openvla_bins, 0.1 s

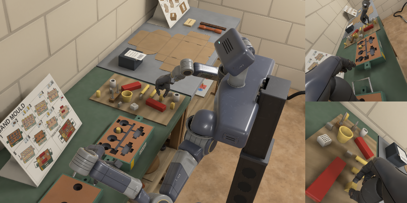R 49 -38 2002, -7 79 61, -87 -35 35, 5, tips 15 32 124, 16 60 125, 6 44 70, -9 40 62, -21 40 55. L -198 240 1374, -5 67 74, -8 74 -67, 96, tips 15 12 123, 21 -106 124, 4 -106 125, -13 -107 122, -28 -104 102. Base. Camera 2109, 7 -79 -61

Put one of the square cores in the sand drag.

124 124 116 128 128 128 0 128 128 128 128 128 128 128 128 127 128 128 127 128 128 128 128 128 128 128 128 128 255 128 128 128 128 128 128 128 128 128 128 128 128 128 128 128 128 128 128
